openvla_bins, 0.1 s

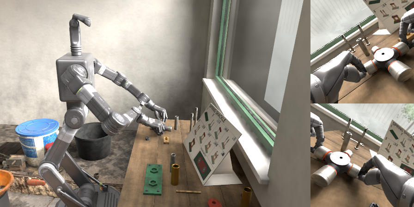R 27 193 1622, 30 83 46, 95 -25 -17, 0, tips 13 40 124, 22 46 123, 6 51 125, -10 41 60, -22 40 55. L 52 137 1785, 23 97 8, -93 20 29, 0, tips 13 -39 124, 22 -46 124, 6 -49 125, -10 -41 60, -21 -40 54. Base. Camera 739, 3 -94 -33

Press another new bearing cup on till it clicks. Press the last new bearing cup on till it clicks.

128 129 125 128 128 128 1 128 128 128 128 128 128 128 128 128 128 128 128 128 128 128 129 127 131 128 128 128 0 128 129 128 128 128 128 128 128 128 128 128 128 128 128 128 128 128 128
